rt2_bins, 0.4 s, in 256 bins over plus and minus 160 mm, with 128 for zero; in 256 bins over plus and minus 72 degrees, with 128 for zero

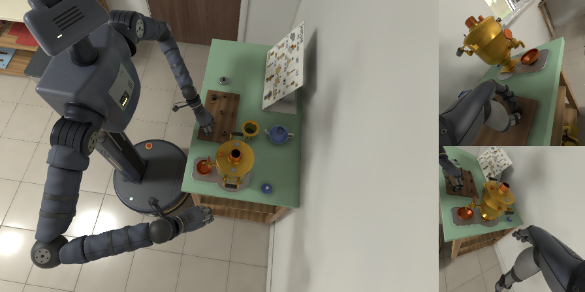R 428 -340 268, 0 0 -100, 73 68 0, 96, tips 15 -12 123, 21 106 124, 4 106 125, -13 107 122, -28 104 102. L 360 143 32, 16 -14 -98, -73 65 -21, 23, tips 15 -29 124, 24 -67 125, 6 -68 125, -10 -40 66, -21 -39 59. Base. Camera 542 -484 1313, -7 40 -92, 98 19 1

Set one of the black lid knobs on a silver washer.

0 128 128 128 128 128 128 0 128 128 128 128 128 128 128 128 128 128 128 128 128 128 128 128 127 135 128 128 128 243 129 116 123 127 138 125 128 137 125 128 128 126 129 127 126 128 128 128
